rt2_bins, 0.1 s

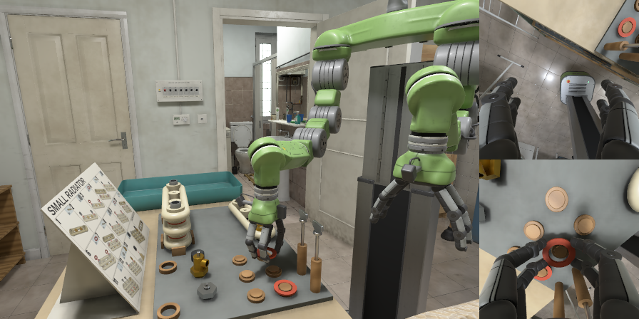R 574 -46 69, 0 0 -100, -96 -28 -1, 35, tips 19 -26 146, 18 25 146, -18 26 146, -18 -26 146. L 460 254 210, 0 0 -100, 0 -100 0, 126, tips 18 74 147, 18 -74 147, -18 -74 147, -18 74 147. Base. Camera 1043 424 458, -62 -75 -21, -77 64 -2

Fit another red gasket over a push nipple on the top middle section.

0 135 112 142 128 128 128 214 127 127 128 128 130 128 128 130 128 128 127 128 128 128 128 128 128 128 0 128 128 128 128 128 128 128 128 128 128 128 128 128 128 128
